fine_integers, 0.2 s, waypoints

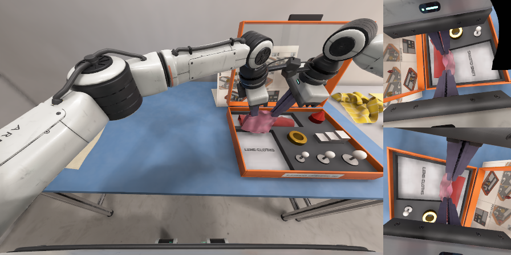R 520 -322 145, 24 0 -97, 97 -1 24, 3. L 522 -242 146, 21 -41 -89, -97 2 -24, 3. Base. Head 0 48. Camera 149 0 471, 67 0 -74, 0 -100 0
51954,-32233,14496,21062,20792,2597,346,52217,-24177,14584,20027,-21469,6922,262,0,0,0,-15,8364

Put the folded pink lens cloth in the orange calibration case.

49954,-32230,11996,21107,20772,2472,203,50217,-24174,12084,20042,-21445,6835,0,-4,-1,4,68,8349
